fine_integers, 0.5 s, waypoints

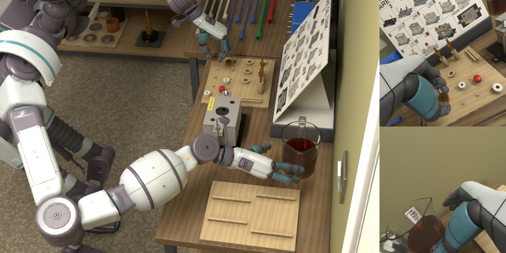R 879 -228 944, 58 65 -49, 75 -67 1, 116, tips 22 -11 153, 30 126 155, 6 126 154. L 595 251 946, -1 -1 -100, -100 0 1, 18, tips 22 -38 153, 33 -78 155, 9 -76 154. Base. Camera 934 -1412 2238, -19 69 -70, 98 20 -7
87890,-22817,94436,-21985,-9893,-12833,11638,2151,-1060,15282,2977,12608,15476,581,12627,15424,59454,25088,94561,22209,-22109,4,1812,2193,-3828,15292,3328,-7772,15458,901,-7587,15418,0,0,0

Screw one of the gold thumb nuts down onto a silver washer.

87811,-22864,94233,-21996,-9875,-12804,11657,2136,-1036,15292,2979,12663,15458,580,12671,15426,61244,15032,99874,25206,-18728,42,299,2200,-5135,14961,3210,-7074,15255,875,-6905,15136,-10,9,-2
